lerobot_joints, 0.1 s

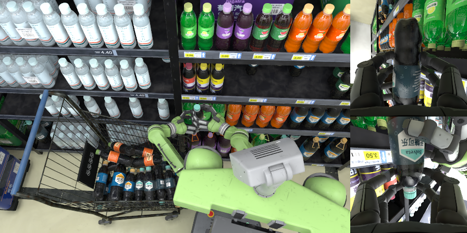R joints -47 -17 55 72 42 -36 -112, 457 302 1098, 45 88 -13, -89 45 -1, 54, tips 18 -34 146, 18 36 146, -18 22 146, -18 -19 146. L joints 53 -17 36 90 116 -128 -117, 458 314 999, 68 -63 -38, 68 74 -1, 53, tips 19 32 145, 18 -37 146, -18 -39 146, -18 32 146. Torso joints 751. Base. Camera -257 151 2432, 44 17 -88, 27 -96 -5
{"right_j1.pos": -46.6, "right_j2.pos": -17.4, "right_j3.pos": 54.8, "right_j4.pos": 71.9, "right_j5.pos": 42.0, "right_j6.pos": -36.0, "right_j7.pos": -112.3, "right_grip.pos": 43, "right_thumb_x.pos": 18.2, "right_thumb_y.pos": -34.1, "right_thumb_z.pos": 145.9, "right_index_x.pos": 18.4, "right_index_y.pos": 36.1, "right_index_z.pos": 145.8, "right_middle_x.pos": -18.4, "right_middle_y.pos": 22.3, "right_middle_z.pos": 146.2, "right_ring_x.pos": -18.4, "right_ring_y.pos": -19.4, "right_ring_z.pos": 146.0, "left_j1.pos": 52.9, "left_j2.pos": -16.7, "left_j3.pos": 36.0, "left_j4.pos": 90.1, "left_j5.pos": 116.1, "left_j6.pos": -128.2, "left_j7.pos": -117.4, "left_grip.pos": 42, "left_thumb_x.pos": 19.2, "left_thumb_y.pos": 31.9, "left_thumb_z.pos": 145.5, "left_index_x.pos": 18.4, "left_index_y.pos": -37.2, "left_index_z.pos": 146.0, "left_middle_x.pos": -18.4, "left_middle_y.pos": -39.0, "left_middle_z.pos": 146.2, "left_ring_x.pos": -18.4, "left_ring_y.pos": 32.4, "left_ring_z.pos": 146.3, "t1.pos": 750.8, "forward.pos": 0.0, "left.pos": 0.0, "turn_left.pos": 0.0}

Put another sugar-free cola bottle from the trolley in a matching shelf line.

{"right_j1.pos": -46.7, "right_j2.pos": -17.5, "right_j3.pos": 54.8, "right_j4.pos": 72.0, "right_j5.pos": 41.9, "right_j6.pos": -35.6, "right_j7.pos": -112.3, "right_grip.pos": 31, "right_thumb_x.pos": 18.2, "right_thumb_y.pos": 2.8, "right_thumb_z.pos": 131.5, "right_index_x.pos": 18.4, "right_index_y.pos": -13.8, "right_index_z.pos": 123.8, "right_middle_x.pos": -18.4, "right_middle_y.pos": -25.1, "right_middle_z.pos": 116.6, "right_ring_x.pos": -18.4, "right_ring_y.pos": 24.5, "right_ring_z.pos": 118.0, "left_j1.pos": 53.0, "left_j2.pos": -16.8, "left_j3.pos": 36.2, "left_j4.pos": 90.2, "left_j5.pos": 116.3, "left_j6.pos": -128.3, "left_j7.pos": -116.8, "left_grip.pos": 30, "left_thumb_x.pos": 18.5, "left_thumb_y.pos": -0.5, "left_thumb_z.pos": 132.6, "left_index_x.pos": 19.4, "left_index_y.pos": 10.8, "left_index_z.pos": 126.0, "left_middle_x.pos": -17.4, "left_middle_y.pos": 12.9, "left_middle_z.pos": 123.2, "left_ring_x.pos": -17.4, "left_ring_y.pos": -16.6, "left_ring_z.pos": 121.3, "t1.pos": 751.0, "forward.pos": 0.0, "left.pos": 0.1, "turn_left.pos": 0.0}
